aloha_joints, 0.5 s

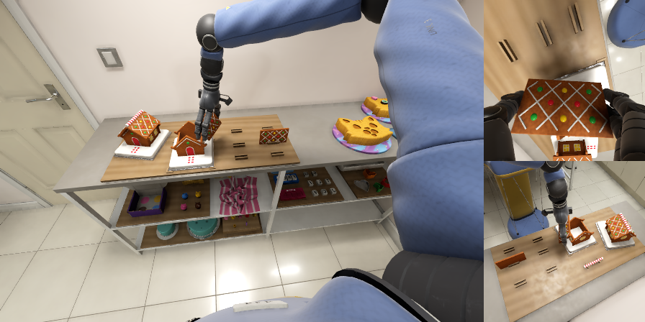R joints 115 27 -115 99 -64 16 16, 822 -62 154, 10 15 -98, -84 54 0, 134, tips 0 -80 177, 15 76 178, -15 77 179. Torso joints 657. Base. Camera 136 -27 615, 68 -18 -72, -26 -97 0
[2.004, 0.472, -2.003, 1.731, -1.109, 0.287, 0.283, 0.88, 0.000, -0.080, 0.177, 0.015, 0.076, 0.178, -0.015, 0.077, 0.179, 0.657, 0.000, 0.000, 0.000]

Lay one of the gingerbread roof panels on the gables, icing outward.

[2.046, 0.268, -2.080, 1.590, -1.192, 0.433, -0.033, 0.78, 0.000, -0.074, 0.179, 0.015, 0.068, 0.179, -0.015, 0.074, 0.180, 0.656, 0.000, 0.000, 0.000]
